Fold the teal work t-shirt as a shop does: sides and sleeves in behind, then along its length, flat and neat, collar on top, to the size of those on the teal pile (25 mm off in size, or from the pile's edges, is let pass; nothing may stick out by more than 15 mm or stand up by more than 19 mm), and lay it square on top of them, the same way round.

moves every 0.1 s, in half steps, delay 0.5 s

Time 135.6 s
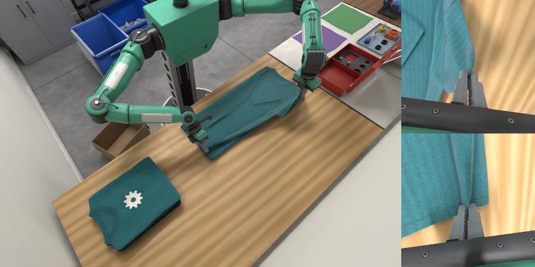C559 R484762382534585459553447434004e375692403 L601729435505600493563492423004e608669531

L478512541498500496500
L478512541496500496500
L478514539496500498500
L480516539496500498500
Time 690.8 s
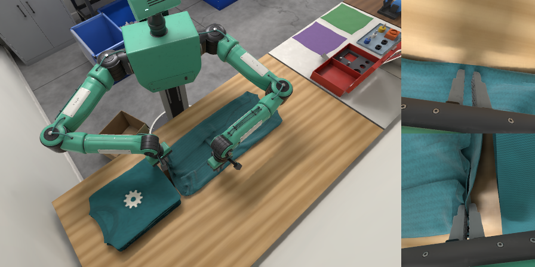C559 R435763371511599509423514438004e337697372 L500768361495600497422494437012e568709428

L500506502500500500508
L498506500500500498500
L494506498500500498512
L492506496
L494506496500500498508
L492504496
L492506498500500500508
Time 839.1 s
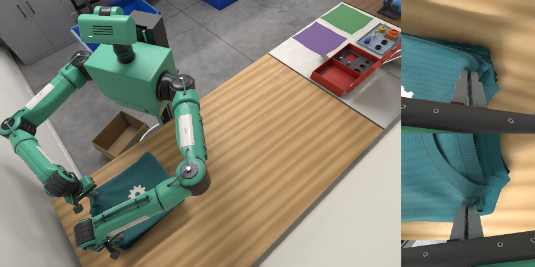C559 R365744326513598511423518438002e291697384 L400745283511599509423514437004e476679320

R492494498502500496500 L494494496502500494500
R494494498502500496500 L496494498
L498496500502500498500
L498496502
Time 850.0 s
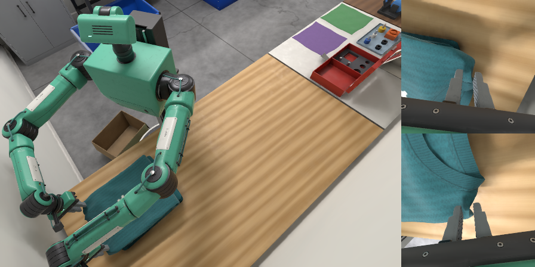C559 R351748314523596518426529439017e291700384 L386749272518597516424524439018e449684320

R492464498 L498466500496500502500e492480502
R492456498496500504500 L498458502496500502500
R496450500494500504500 L502450502494500504500
R504448504490502501540 L506448504492500504540
R513448515484502499540 L515446511492500504540
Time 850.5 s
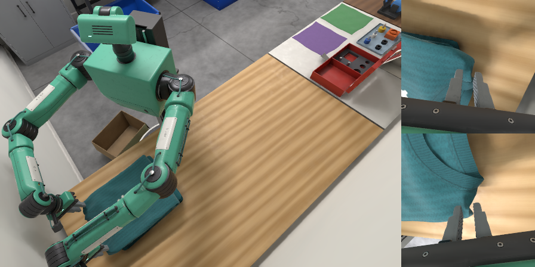C559 R351747314523596518426529439017e291700384 L385748271518597516424524439018e448684320

R523450525482500497540 L525446517490500501540
R530452534480500497519 L535448522488500501519e554464503
R536456536480500497500 L539452526490500501500e556464505
R538464538482502495500 L540458528492500502500
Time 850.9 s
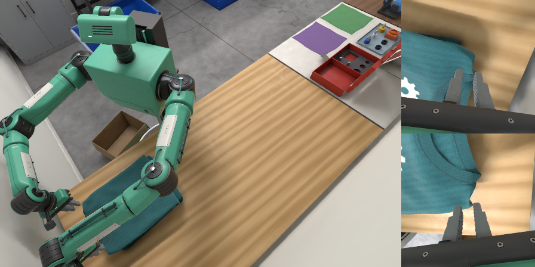C559 R349738313521597514425525439017e290695384 L385739271517598512424520438018e450678320

R536470536484502497540 L540464528492500504540
R536474536486502497500 L540468528494500504500
R536476536486502499500 L540470528496500504500
R536478538486502499500 L542470531496500504500
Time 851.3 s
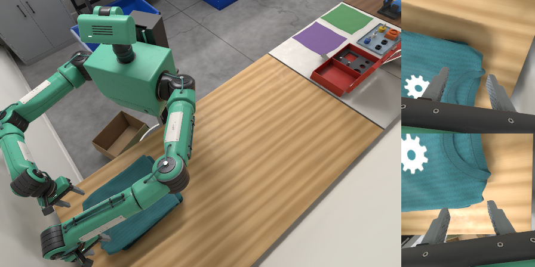C559 R354727318522598500425517436060e285691388 L391728274515599504424514437060e461671321

R538478540488502499500 L544474533496500504500
R540480542488502499500 L546476533496500504500e555488515
R542484540488502499500 L548478533496502504500
R540488538488502499500 L544484531496502504500
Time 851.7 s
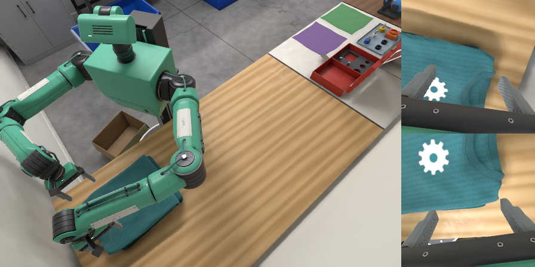C559 R362721326524596488424511436100e281689391 L400721280513599498423509436100e475665322

R534492534490500499500 L541488526496500502500
R524496527492500500500 L531492522498500502500
R517498519 L521494517
R507498510498500498500 L509496511500500500500
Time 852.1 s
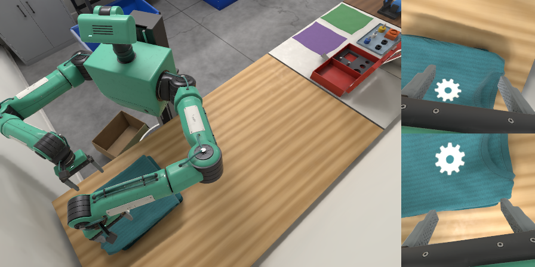C559 R371717334523595478423504437100e280686392 L409716287509599495423504436100e488663325

hold
hold
hold
R500498504
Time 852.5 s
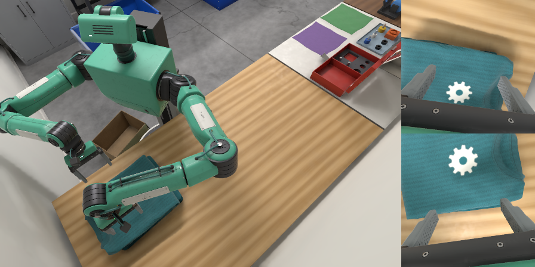C559 R378716340523593471422500437100e281685391 L417714292507599492422500437100e499663329

hold
R500498504
hold
hold
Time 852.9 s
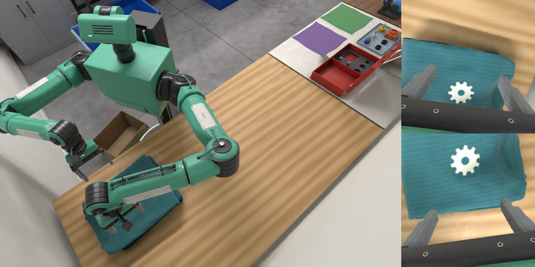C559 R378716341524593471422500437100e282685391 L418713292507599492422500437100e501663330

R508500508502500502470 L508502508500500500470
R515504517 L515506515
R527508524504500504500 L527510524500500502500
R536512530508500506500 L534514530502500502500e539508516
R544514535510500509500 L542520537502500502500
R548518539510500509500 L546524539502500502500
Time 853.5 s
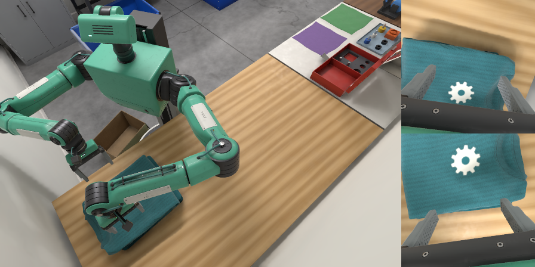C559 R378716341524593471422500437100e282685391 L418713292507599492422501437100e501663329

R548522541510500509500 L548526541504500502500
R548524539510500507500 L548526541504500502500
R546526539510500507500 L546528541502500502500
R546526539510500509500 L544528541502500502500
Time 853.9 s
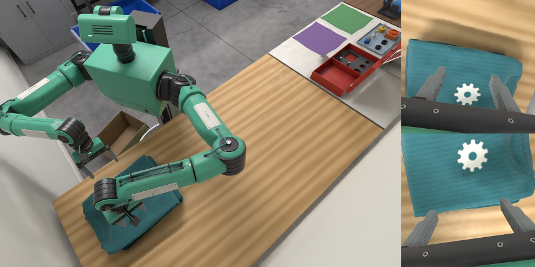C559 R384718345521594474422500437100e286684387 L423716296506600493422500437070e507664332

R546528539510500509500 L544530541504500500500e546516531
R546530539512500509490 L544532541506500500490
R544532537514500507500 L542532538506500500500
R544534537516500507500 L542534538506500500500
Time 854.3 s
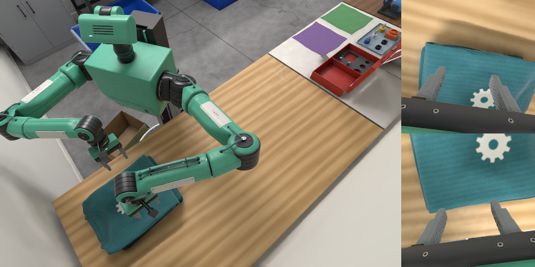C559 R394722353515597481422500437070e296683380 L433722305504600495422500437070e519669338

R540532532514500507500 L538532536506500500500
R534528530512500507500 L532528530504500500500
R523522523508500504500 L523520523
R515516515506500502500 L515514517502500500500
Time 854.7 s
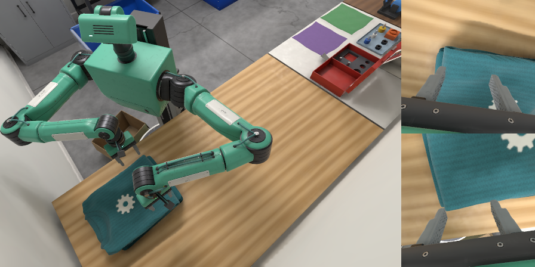C559 R405729361509599489422500437066e308684374 L443729313503600497422500437064e529673344

R508508508 L505506510
hold
hold
hold
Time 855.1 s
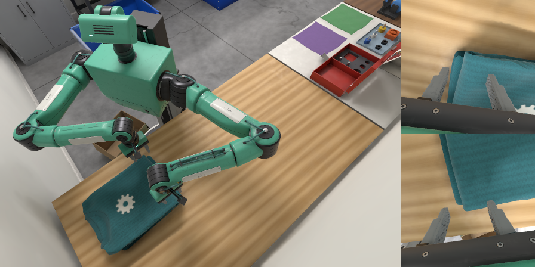C559 R414736367503600499422502437060e319687370 L452736320502600501422502437060e537679351

hold
hold
R498498502
hold
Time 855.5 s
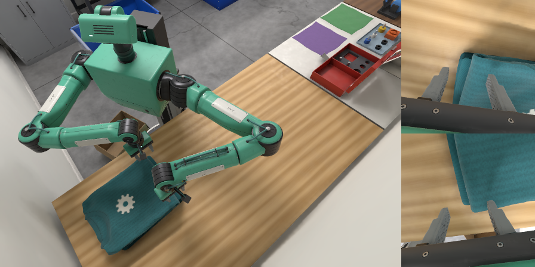C559 R416738369502600502422503437060e322689369 L454738322502600502422503437060e539680353

R498498502
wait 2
R498502502500500500488 L498500504500500500488
R498506502 L496506504
R498510500 L496512502
R498514500 L496514502
R498518500498500502500 L496518502
R498520500 L496520504498500502500
R498520500 L496522504
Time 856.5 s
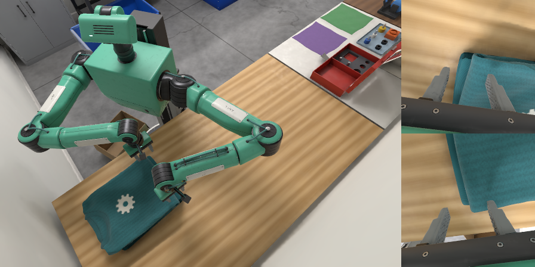C559 R416739369502600502422503437058e322689369 L454739322502600502422503437049e539680353

R498520498 L496522502
R498520498498498502500 L494522502
R498520500 L494522502498500502500
R498518500 L496520502
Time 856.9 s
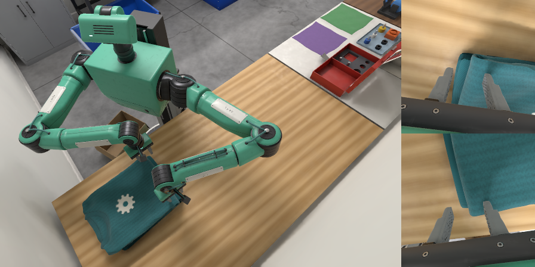C559 R415742368502600502422502437048e322690369 L453742322502600502422503437048e538681352

R498516500 L496516504
R498512500 L496512502
R498508502 L496508502
L498504502
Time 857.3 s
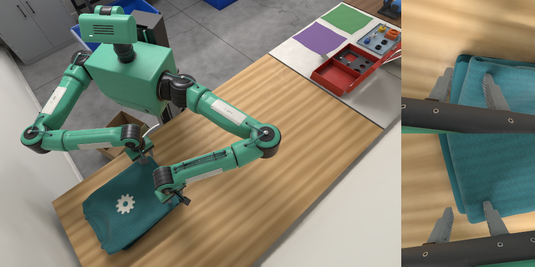C559 R415747367501600501422501437048e322693369 L452747322502600501422502437048e538682352

hold
hold
R498502502500500500500
hold
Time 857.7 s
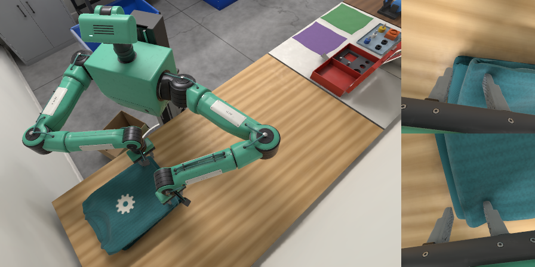C559 R415750367500600500423500437048e322694369 L451751322501600500422501437048e538683351

R500502502
hold
L498502502
hold
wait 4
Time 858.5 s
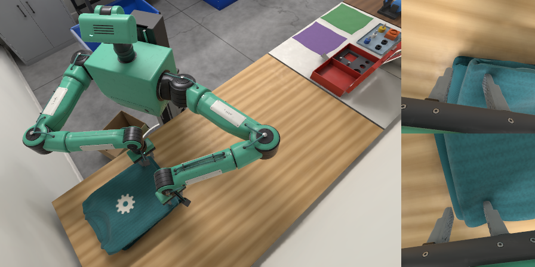C559 R415751367500600500423500437048e323694369 L451752322501600500422500437048e538683351

R498502502500500500495 L498500502500500502495
R496502500496500504500 L496502502498500504500
R496502500494500508495 L496502500494500508490
R496502500491500510500 L496502500493500510500
R496502500494500508495 L496500500493500510495
R494500498496500504500 L494500500
R494500498498500502491 L494500500498500500495
R494500500500500500500 L494500498
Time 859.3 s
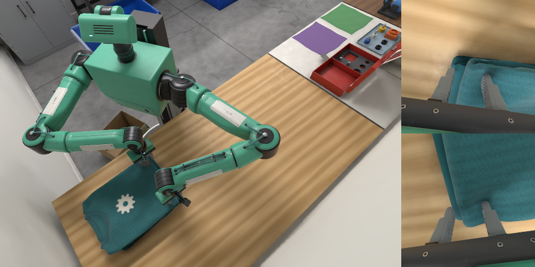C559 R415751367498600499422498437043e323694369 L451752322499600499422499437043e538684352

R494502500500500498497 L496500498500500500492
R494500500 L496500500
R494500500502500500492 L494500500502500498496
R494502498 L494500498
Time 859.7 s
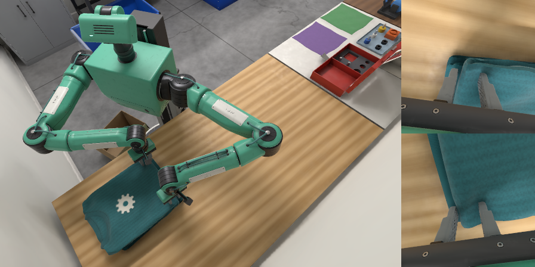C559 R414751366493600494423491437033e325691368 L450752321493600495423491437033e540685354

R494502498500500500495 L494502498500500500492
R492500498 L494502498500500500500
R492500498500500498493 L494502500500500498497
R492502498 L494502500
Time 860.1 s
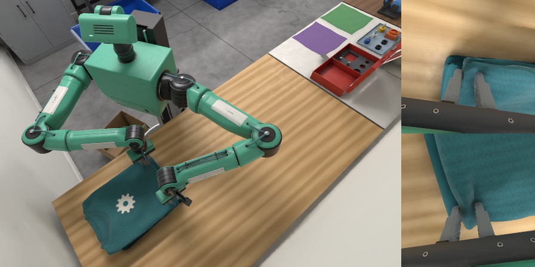C559 R413751365493600494423491437023e324691369 L449752320493600494423491437021e540685354

R494502500 L494502500502500498495
R496500500502500500500 L496502500
hold
R496502502 L498500502
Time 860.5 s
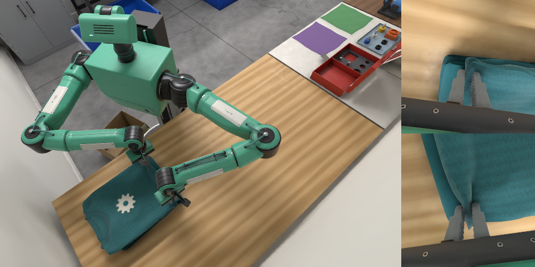C559 R412750364493600494423491437013e323691369 L448752319493600495423491437011e538684352

hold
hold
hold
hold
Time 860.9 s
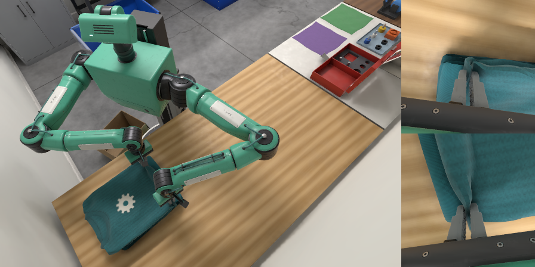C559 R411750364494600495423492437008e322691369 L447752319495600495423493437007e537684351

hold
R498500502
hold
R498502502
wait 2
R498500502
hold
R498502502
hold
L498500502
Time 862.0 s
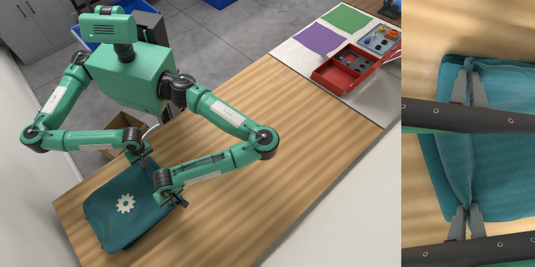C559 R411750364494600496423493437008e322691369 L447751319495600496423493437007e537684351

R498500502
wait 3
R498502502
hold
hold
R498500502
hold
R498502502 L500502502
hold
hold
R498500502 L498500502
hold
hold
R498502502
hold
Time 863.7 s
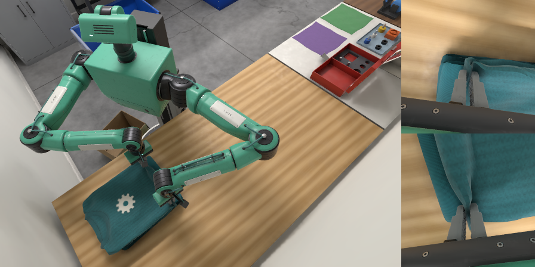C559 R411750364494600496423493437008e322691369 L447751319495600496423493437007e537684351

L498502502
R498500502
hold
hold
R498502502
L500500502
hold
hold
L498502502
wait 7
L498500502
hold
hold
hold
hold
R498500502498500502500 L500500502498500502500
R500498504496500504500 L500498504498500504500
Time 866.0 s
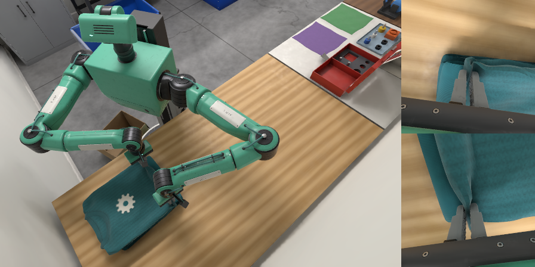C559 R411750364494600496423493437008e322691369 L447751319495600496423493437007e537684351

R500494504496500506500 L500494506496500506500
R500492504494500508500 L502490506494500508500
R502490506492500508500 L502490506491500510500
R503492510491500510500 L502490506491502512500
R502494508491500510500 L504492508491502512500
R502494508491500510500 L503494510491500512500
R504496508491500510500 L503496510491500510500
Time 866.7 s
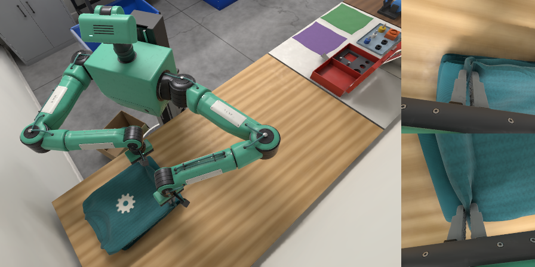C559 R411750364492599494423490437008e324690369 L447751319492600494423490437007e538684352

R503498510491500510500 L501496510491500510500
R501498510491500510500 L502498508491500510500
R501498510491500510500 L503498510493500510500
R503500512493500510500 L505500510493500510500
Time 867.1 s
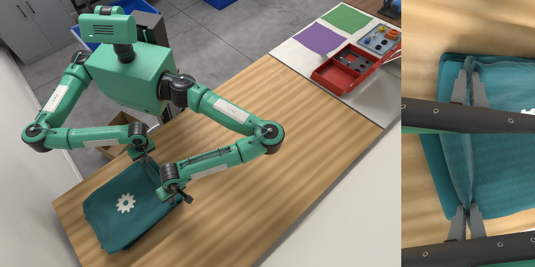C559 R412749365485598488424481438008e328686368 L448749320485598488424480439007e543685358

R503500512493500510500 L505500512491500510500
R501500510493500510500 L503500510491500510500
R501500510494500508500 L501500510494500508500
R502500508494500506500 L502500508496500506500
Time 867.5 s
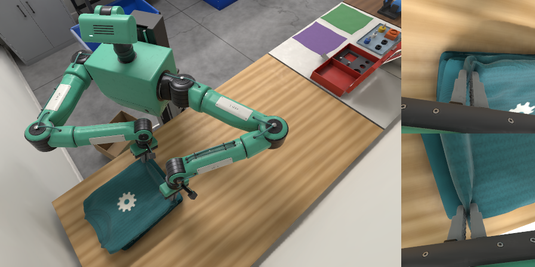C559 R413748366478596482426471440008e333683367 L449749322478596482426471440007e547687364

R500500508496500504500 L502500506498500504500
R500500506 L500498504498500502500
hold
hold
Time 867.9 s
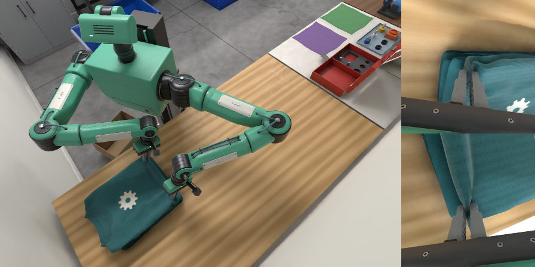C559 R414748368471593477428463441008e339681366 L450749323471593477428463442006e551688370

hold
hold
R502498504500500500512 L502498504500500500514
R504498506 L504496506
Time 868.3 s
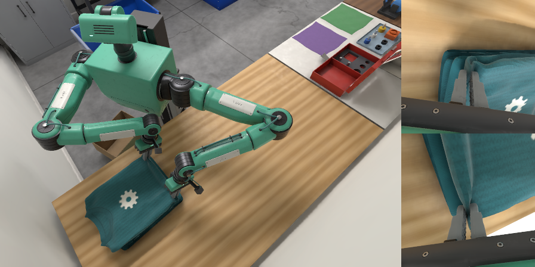C559 R414749369469591474429459443008e342680366 L450750324468591475429459442006e553689373

R504496508 L504496506
R504496506500500500510 L504496506498500500510
R504496506 L504496506
R504496506 L504496506
R504496506 L504496506
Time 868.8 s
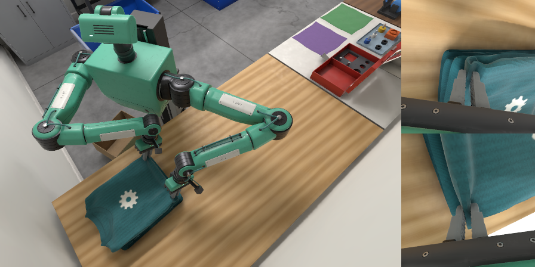C559 R414749369469591474429459442019e342680366 L450750324468591475429459442019e553689373

R504496506 L504496506
hold
hold
L500498504
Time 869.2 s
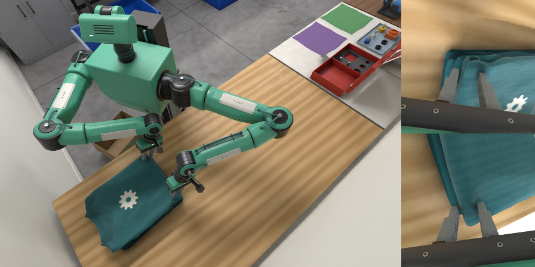C559 R415748370468591474429459442030e344680366 L452749325468591474429459443030e554689375

hold
hold
R502494504 L502492504502500498500
R506486506502500498500 L506484506
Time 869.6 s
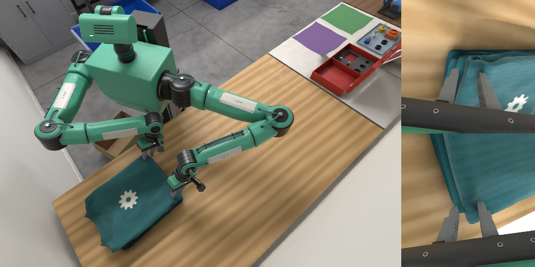C559 R416748371468591474429459442030e345680366 L452749326468591474429459443030e555689376

R508478508504500496500e502474502 L508478506502500496500
R507474510504500496500e502458504 L510472509504500494500
R507468510502500494500e502462506 L510466509504500494500
R508466508504500492500 L510464507504500492500
